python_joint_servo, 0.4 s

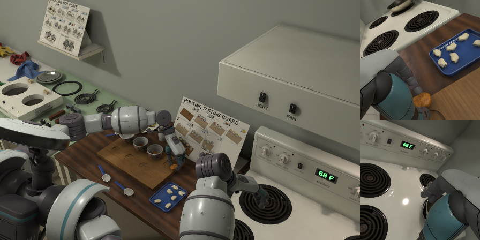R joints 109 122 -55 132 -101 92 -121, 341 -639 327, -1 0 -100, 63 -78 0, 119, tips 21 -14 152, 30 130 154, 6 130 155. L joints 105 9 -83 71 110 -72 -51, 700 -215 46, -11 4 -99, 33 94 0, 14, tips 21 -34 153, 23 -81 154, 9 -55 86. Torso joints 455. Camera -456 -780 1248, 74 34 -58, 41 -91 -1
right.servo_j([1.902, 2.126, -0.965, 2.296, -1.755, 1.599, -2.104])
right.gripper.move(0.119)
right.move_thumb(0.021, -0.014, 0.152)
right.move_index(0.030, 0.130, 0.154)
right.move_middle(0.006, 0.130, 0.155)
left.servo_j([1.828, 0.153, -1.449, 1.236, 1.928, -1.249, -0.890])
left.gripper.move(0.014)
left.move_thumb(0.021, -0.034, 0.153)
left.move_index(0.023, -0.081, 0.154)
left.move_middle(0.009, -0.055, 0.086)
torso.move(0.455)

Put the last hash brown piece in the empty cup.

right.servo_j([1.902, 2.127, -0.965, 2.297, -1.754, 1.600, -2.104])
left.servo_j([1.853, 0.166, -1.427, 1.259, 1.931, -1.267, -0.850])
left.gripper.move(0.000)
left.move_thumb(0.021, -0.038, 0.152)
left.move_index(0.024, -0.077, 0.154)
left.move_middle(0.009, -0.054, 0.086)
